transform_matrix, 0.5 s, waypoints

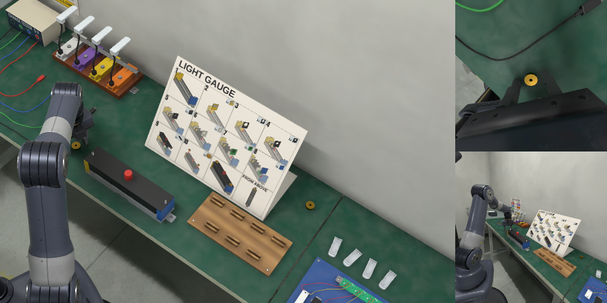R 302 400 16, 0 0 -100, 99 14 1, 48. Base. Camera -32 -671 1536, 38 45 -81, 84 -54 9
matrix: -0.142 0.990 0.005 0.302 0.990 0.142 0.003 0.400 0.002 0.005 -1.000 0.016; gripper: 0.048
base: 0.000 0.000 0.000

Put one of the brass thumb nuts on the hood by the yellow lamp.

matrix: -0.142 0.990 0.005 0.302 0.990 0.142 0.001 0.400 0.000 0.005 -1.000 0.017; gripper: 0.000
